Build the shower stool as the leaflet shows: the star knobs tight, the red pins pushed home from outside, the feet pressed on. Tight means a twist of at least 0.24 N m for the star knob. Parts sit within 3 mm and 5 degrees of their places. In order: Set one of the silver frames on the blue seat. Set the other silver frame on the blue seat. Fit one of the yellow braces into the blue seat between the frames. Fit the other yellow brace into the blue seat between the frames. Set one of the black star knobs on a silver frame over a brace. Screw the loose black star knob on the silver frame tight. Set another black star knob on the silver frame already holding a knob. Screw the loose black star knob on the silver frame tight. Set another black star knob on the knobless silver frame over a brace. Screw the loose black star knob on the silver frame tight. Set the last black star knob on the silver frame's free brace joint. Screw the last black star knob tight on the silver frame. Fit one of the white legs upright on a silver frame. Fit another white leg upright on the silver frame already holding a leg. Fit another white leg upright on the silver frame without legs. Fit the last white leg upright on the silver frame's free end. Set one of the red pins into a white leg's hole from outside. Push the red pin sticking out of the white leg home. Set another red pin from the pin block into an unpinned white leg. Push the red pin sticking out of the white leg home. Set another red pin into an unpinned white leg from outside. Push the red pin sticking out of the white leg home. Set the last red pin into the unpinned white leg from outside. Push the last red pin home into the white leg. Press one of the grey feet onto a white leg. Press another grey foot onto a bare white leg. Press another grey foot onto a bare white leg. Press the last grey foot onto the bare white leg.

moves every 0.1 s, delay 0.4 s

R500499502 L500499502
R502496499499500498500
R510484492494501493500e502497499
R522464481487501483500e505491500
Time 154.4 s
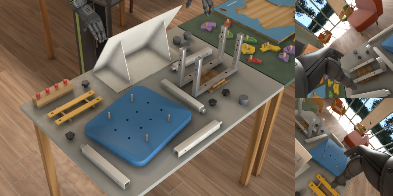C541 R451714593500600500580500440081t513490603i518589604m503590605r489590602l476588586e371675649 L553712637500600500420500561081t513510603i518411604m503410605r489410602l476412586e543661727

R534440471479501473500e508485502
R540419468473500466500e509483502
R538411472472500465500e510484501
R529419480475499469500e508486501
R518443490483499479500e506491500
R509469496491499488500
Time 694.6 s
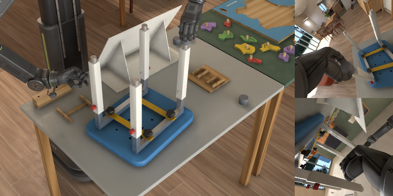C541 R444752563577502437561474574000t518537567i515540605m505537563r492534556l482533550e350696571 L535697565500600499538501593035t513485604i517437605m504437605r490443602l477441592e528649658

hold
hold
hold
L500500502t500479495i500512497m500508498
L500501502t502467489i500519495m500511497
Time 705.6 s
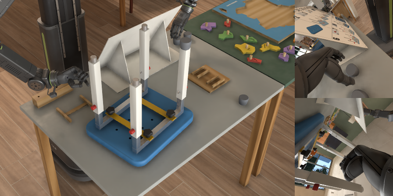C541 R444752563577502437561474574000t518537567i515540605m505537563r492534556l482533550e350696571 L539782702500600500560500580064t513499605i518423605m504423605r489423602l477421590e529674745

L499509500t500497500i500505500m500505500r500505500l500506500
L499506501t500496500i500505500m500505500r500505500l500505500
Li500505500m500505500r500505500l500506500
Lt500496500i500505500m500505500r500505500l500506500
Lt500496500i500505500m500505500r500505500l500506500
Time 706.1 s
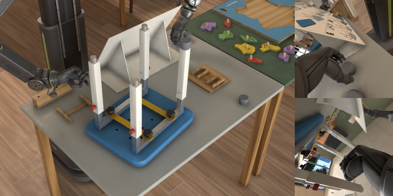C541 R444752563577502437561474574000t518537567i515540605m505537563r492534556l482533550e350696571 L538788702500600500561500579052t513494605i518430605m504431605r489430602l477429592e531678741

Lt500496500i500505500m500505500r500505500l500505500
Lt500495500i500505500m500505500r500505500l500505500
Lt500499500i500501500m499500500r500505500
Lt500492499i500503499m500501499r500504500
Lt501484498i500506499m500502499
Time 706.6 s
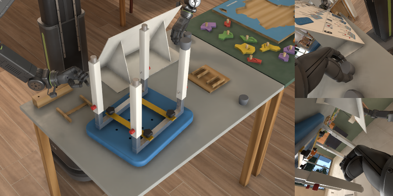C541 R444752563577502437561474574000t518537567i515540605m505537563r492534556l482533550e350696571 L538790702500600500561500579039t513489605i518438605m504438605r489438602l477438592e532679740

Lt501480496i499510497m500505498
Lt501482497i499510498
Lt501482496i499513497m500508498r500502500l500503500
L499493500
L500482499
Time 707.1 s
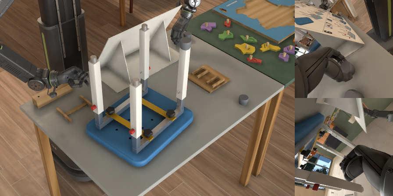C541 R444752563577502437561474574000t518537567i515540605m505537563r492534556l482533550e350696571 L539790702500600500561500579035t513486605i518439606m503439605r489444602l477442592e532679740

L501470491500501500500
L504461478500502500500
L507457464500504500500
L509456453500505500500
L511458447500506500500
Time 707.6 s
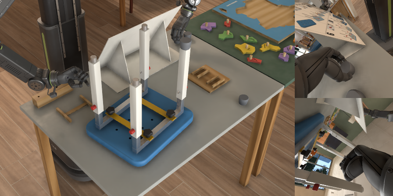C541 R444752563577502437561474574000t518537567i515540605m505537563r492534556l482533550e350696571 L539786702500600500561500579034t513486604i518439605m503440605r489446602l476445592e531678741

L512459443500506501500
L512459442500506501500
L511459442500506500500
L511459442499507500500t500481496m501507498
L511459443499507500500
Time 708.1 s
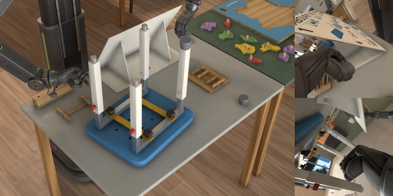C541 R444752563577502437561474574000t518537567i515540605m505537563r492534556l482533550e350697571 L542769685500600500566500575034t513486604i518439605m503440605r489446602l476445592e530672743

L510459443499507500500
L508459443500506500500
L503458443500506500500
L496456444500507500500
L487455447499507500500
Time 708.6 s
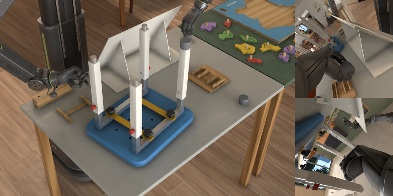C541 R444752563577502437561474574000t518537567i515540605m505537563r492534556l482533550e350696571 L548752660500600500573500568034t513486604i518439605m503440605r489446602l476445592e537670731

L477455451499507500500
L469456455499507500500
L461457460499507501500
L456458463500507501500
L453459466500506501500
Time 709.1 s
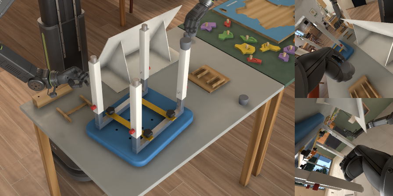C541 R444752563577502437562474574000t518537567i515540605m505537563r492534556l482533550e350696571 L548734636499600500579500561034t512486604i518440605m503440605r489446602l476445592e542666714

L452459466500506500500
L451459467499506500500
L450460467499507500500
L451459467499507501500
L451460468500507501500
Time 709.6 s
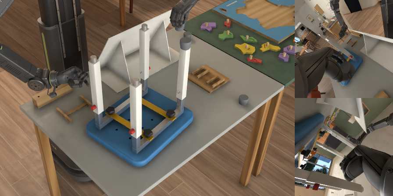C541 R444752563577502437561474574000t518537567i515540605m505537563r492534556l482533550e350696571 L531716619499600500585501553034t512486604i518440605m503440605r489446602l476445592e543659702

L453461468500506501500
L456469471500505501500e485480462
L462480475499505500500e486486467
L473494483
L485507491
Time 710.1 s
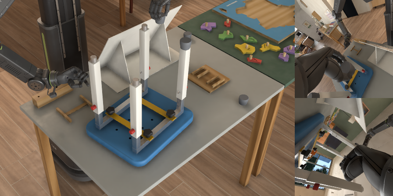C541 R444752563577502437561474574000t518537567i515541605m505537563r492534556l482533550e350696571 L511699604499600500590501544034t512486604i518440605m503440605r489446602l476445592e541651687

L495512498
L499510501
hold
L500501502
hold
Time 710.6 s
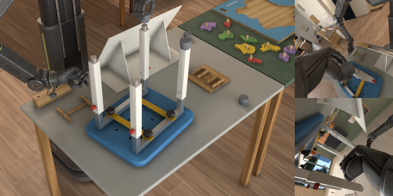C541 R444752563577502437561474574000t518537567i515540605m505537563r492534556l482533550e350696571 L498693595499600500592501539034t512486604i518440605m503440605r489446602l476445592e536646674

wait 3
L501499503
hold
L500499503
hold
hold
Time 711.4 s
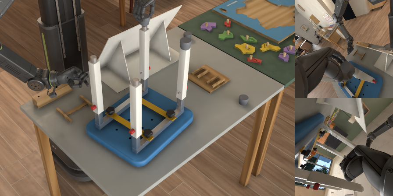C541 R444752563577502437561474574000t518537567i515540605m505537563r492534556l482533550e350696571 L498696595499600500592501539034t512486604i518440605m503440605r489446602l476445592e536647674

hold
L500503502
L499506502
L499507502
L500506502
L500505502
L500505502
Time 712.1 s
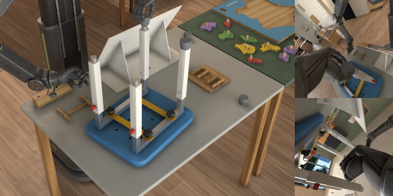C541 R444752563577502437561474574000t518537567i515540605m505537563r492534556l482533550e350696571 L498696595499600500592501539034t512486604i518440605m503440605r489446602l476445592e536647674

hold
hold
hold
hold
L500501502t502469491i499519495m501511497
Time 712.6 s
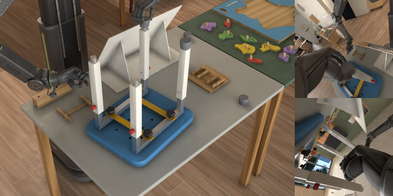C541 R444752563577502437561474574000t518537567i515540605m505537563r492534556l482533550e350696571 L498699595499600500592501539034t512486604i518440605m503440605r489446602l476445592e537648674

L500502502t505454479i499527490m501516495
L500504502t506451475i499530488m501517494
L500505501t506450474i500531487m501519493r500502500l500501500
L500507501
L500508501i498532487m501520492
L500509501t507451473
L500510502
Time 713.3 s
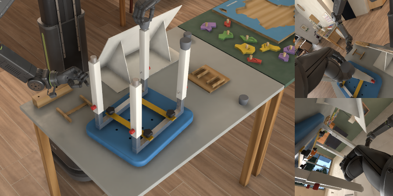C541 R444752563577502437561474574000t518537567i515540605m505537563r492534556l482533550e350696571 L498700596499600500592501539033t512485604i516439605m503440606r489446602l476445592e537649674

L500512501
L500514501
L500514501i498530487m500518493
hold
hold
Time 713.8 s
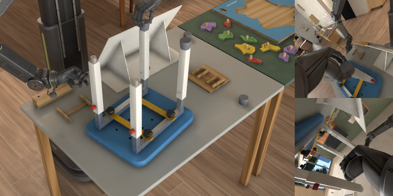C541 R444752563577502437561474574000t518537567i515540605m505537563r492534556l482533550e350696571 L498702596499600499592501539032t511484604i519440606m504439606r489448602l476446592e537650674

hold
hold
L501508501
L500503501
L500500501500500500500
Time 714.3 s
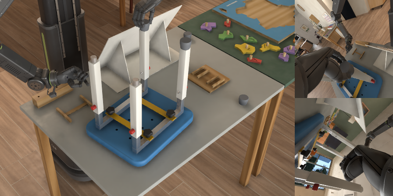C541 R444752564577502437561474574000t518537567i515540605m505537563r492534556l482533550e350697571 L498703596499600499592501539032t509485604i517440605m503440605r489448602l476446592e537650674

L500497502
L500497502
L499497502
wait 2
Lt504471492i500516496m501509498
Lt500501500i500501500m500501500r500501500
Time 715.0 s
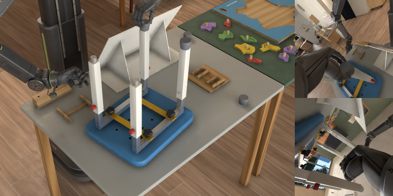C541 R444752563577502437561474574000t518537567i515540605m505537563r492534556l482533550e350696571 L498702596499600499592502539033t510485604i517440605m503439605r489448602l476446592e537650674

Li500499500m500499500r500499500l500499500
Lt500501500i499499500m500499500r500498500l500498500
Lt500500499i499498500m500498500r500497500l500497500
Lt500501500i500498500m500497500r500496500l500496500
Lt501506499i500492499m500492499r500488500l500488500
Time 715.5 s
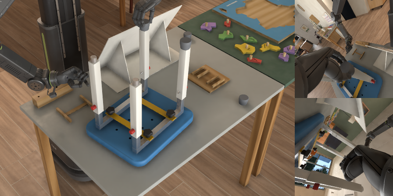C541 R444752563577502437561474574000t518537567i515540605m505537563r492534556l482533550e350696571 L498702596499600499592502539036t510487604i517439606m503439606r489448603l476446592e537650674

Lt502509500i501488500m500488500r500485500l500484501
Lt502506500i501491500m501492500r500486500l501488500
Lt502502501i501497500m501497500
Lt501499501l501497499
Lt501498500
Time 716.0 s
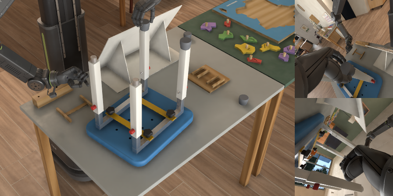C541 R444752563577502437561474574000t518537567i515540605m505537563r492534556l482533550e350696571 L498702596499600499592501539046t510492604i517433605m502432605r489438603l476437592e537650674

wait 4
L500489502t500505500i500495500m500495500r501494499l500495499
L502478503t500508500i500492500m500492500r501491499l500493498
L513473511500499499500
L527478520
L542490531500498500500m500499500r500499500
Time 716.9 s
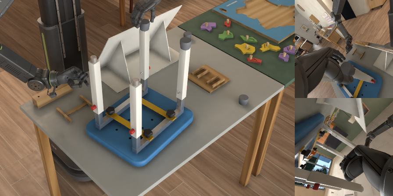C541 R444752563577502437561474574000t518537567i515540605m505537563r492534556l482533550e350696571 L498702596499600499592501539054t513494604i518428605m503427605r489427603l477425592e537650674

L552503537500497500500
L557511540500496500500
L558515541
L557515541501497500500
L557515541501497500500
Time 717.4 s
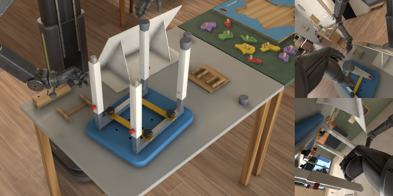C541 R444752563577502437561474574000t518537567i515540605m505537563r492534556l482533550e350696571 L505694601500600499592501540070t513502604i518420605m503419605r490419602l477420590e539647681

L557515541501496499500e502508532
L557516542501496499500e500502528
L555518544501496499500e499501526
L550522546500497499500e498501526
L543527549500497499500e498504526
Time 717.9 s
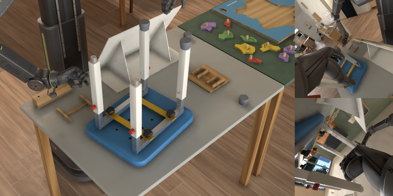C541 R444752563577502437561474574000t518537567i515540605m505537563r492534556l482533550e350696571 L529699618499600499590502545070t513502604i518420605m503419605r490419602l477420590e543653699

L535532552500497499500e497511530
L524537554501497499500e495515534
L514541556501497499500
L505544555501497500500
L500546555501497500500
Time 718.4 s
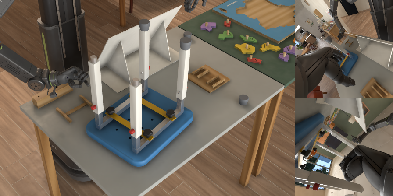C541 R444752563577502437561474574000t518537567i515540605m505537563r492534556l482533550e350696571 L551708636499600499587501549070t513502604i518420605m503419605r490419602l477420590e542654712

L497546554501497500500
L495546554
L495546554500497499500
L495546554
L495547554500497500500
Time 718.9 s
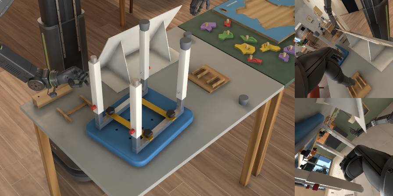C541 R444752563577502437561474574000t518537567i515540605m505537563r492534556l482533550e350696571 L558725659500600499585501553070t513502604i518420605m503419605r490419602l477420590e539662728

L495547554501497500500
L495546554
L495546554501498499500
L495545553500498499500
L496545551500497499500
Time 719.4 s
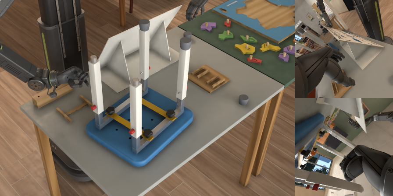C541 R444752563577502437561474574000t518537567i515540605m505537563r492534556l482533550e350696571 L556745682500600499583500556070t513502604i518420605m503419605r490419602l477420590e532667741

L496543544
L497542535e504516489
L498537522501499500500
L498530511
L498519504
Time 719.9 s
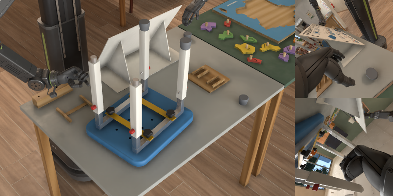C541 R444752563577502437561474574000t518537567i515540605m505537563r492534556l482533550e350696571 L554765705500600499580500560070t513502604i518420605m503419605r490419602l477420590e530671745

L498508501500500499500
hold
hold
hold
hold
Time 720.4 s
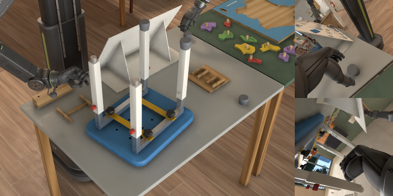C541 R445752563577502437561474574000t518537567i515540605m505537563r492534556l482533550e350696571 L553780714500600500579500561070t513502604i518420605m503419605r490419602l477420590e532678739

L500500500
Lt500496500i500502500m500503500r500504500l500503501
L499504500t500494500i500505500m500505500r500506500l500505502
L498508500t500494500r500506500l499505502
L498512500t500494500i500505500m500505500r500506500l499505500
L499514500t500494500i500505500m500505500r500506500l500504500
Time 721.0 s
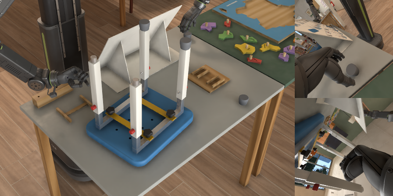C541 R444752563577502437561474574000t518537567i515540605m505537563r492534556l482533550e350696571 L553781714500600500579500561070t513502604i518420605m503419605r490419602l477420590e532678739

L499514500t500494500i500505500m500505500r500505500l500503500
L499513500t500495500i500505500m500505500r500505500l500504500
L499511500t500495500i500505500m500505500r500505500l500504500
L499509500500500500500t500496500i500505500m500505500r500505500l500504500
L500506500t500496500i500505500m500505500r500505500l500504500
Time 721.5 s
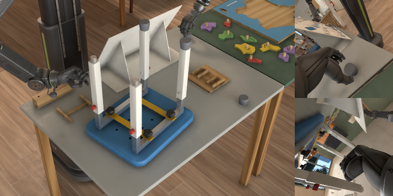C541 R444752563577502437561474574000t518537567i515540605m505537563r492534556l482533550e350696571 L553785714500600500579500561055t513494604i518427605m503426605r490428602l477429592e533680737

Lt500496500i500505500m500505500r500505500l500504500
Lt500496500i500505500m500505500r500504500l500504500
Lt500501500i500500499m500505500r500504500l500504500
Lt500497500i500502500m500501500r500504500
Lt501489498i500505499m500501499
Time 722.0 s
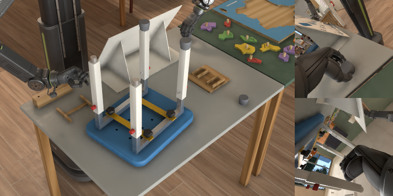C541 R444752563577502437561474574000t518537567i515540605m505537563r492534556l482533550e350696571 L553789714500600500579500561040t513487604i518434605m503434605r490435602l477434592e533685734

Lt501482497i500509499m500503499
Lt501481496i500510498m500505498
Li499511498m500506498r499501500l500502500
Lm500507498
hold
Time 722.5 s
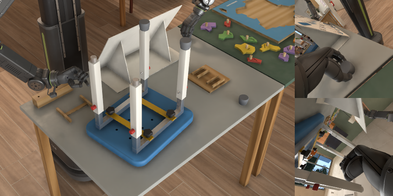C541 R444752563577502437561474574000t518537567i515540605m505537563r492534556l482533550e350696571 L553790714500600500579500561037t513486604i518437605m503437606r490442602l477440592e533685734

hold
hold
hold
L498499500
hold
hold
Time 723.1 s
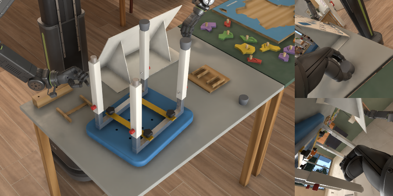C541 R444752563577502437561474574000t518537567i515540605m505537563r492534556l482533550e350696571 L553790714500600500579500561035t513484604i517437605m503437605r489443602l477442592e533685734

hold
L499488499
L500475496
L501462487
L502454475
L504450463
L505450454
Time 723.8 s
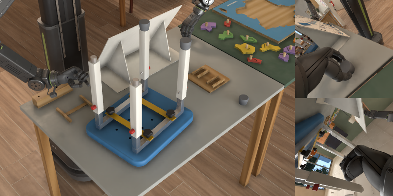C541 R444752563577502437561474574000t518537567i515540605m505537563r492534556l482533550e350696571 L552789714500600500579500561035t513484604i517437605m503437605r489443602l477442592e533684734

L506451450
L506451448
L505451448
L505451448
L505451448e511490483
